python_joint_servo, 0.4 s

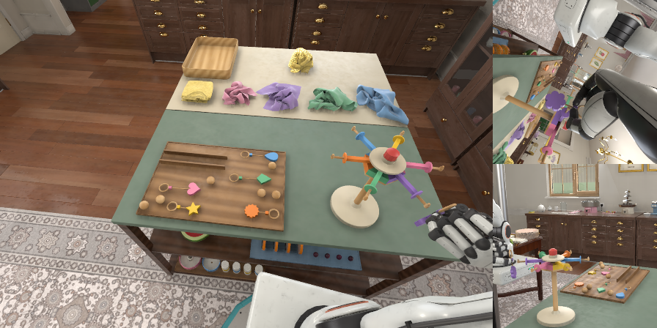R joints 65 28 110 -14 146 67, 393 -207 1055, 80 57 -21, -58 81 -1, 0, tips 25 51 155, 26 79 156, 9 64 89, -15 61 80, -31 60 73. Torso joints 523. Base. Camera 13 173 1588, 60 15 -79, 25 -97 0
arm.servo_j([1.142, 0.484, 1.924, -0.236, 2.540, 1.174])
arm.gripper.move(0.000)
arm.move_thumb(0.025, 0.051, 0.155)
arm.move_index(0.026, 0.079, 0.156)
arm.move_middle(0.009, 0.064, 0.089)
arm.move_ring(-0.015, 0.061, 0.080)
arm.move_little(-0.031, 0.060, 0.073)
torso.move(0.523)
base.move(0.000, 0.000, 0.000)

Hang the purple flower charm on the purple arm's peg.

arm.servo_j([1.066, 0.454, 1.946, -0.104, 2.309, 1.435])
arm.move_thumb(0.027, 0.066, 0.148)
arm.move_index(0.028, 0.065, 0.149)
arm.move_middle(0.009, 0.063, 0.089)
arm.move_ring(-0.015, 0.062, 0.079)
arm.move_little(-0.031, 0.059, 0.073)
